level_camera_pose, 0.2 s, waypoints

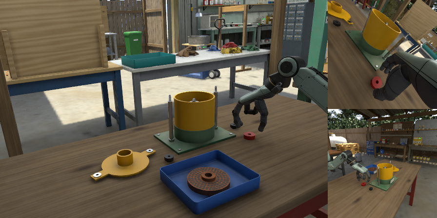R 312 404 968, 0 100 0, -77 0 64, 65, tips 20 14 148, 31 98 150, 8 99 150, -14 49 80. Camera 459, -1 32 95, 100 4 0
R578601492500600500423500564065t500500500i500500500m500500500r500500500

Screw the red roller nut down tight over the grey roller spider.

R578604493500600499424501565057t500505500i500495500m500495500r500500498
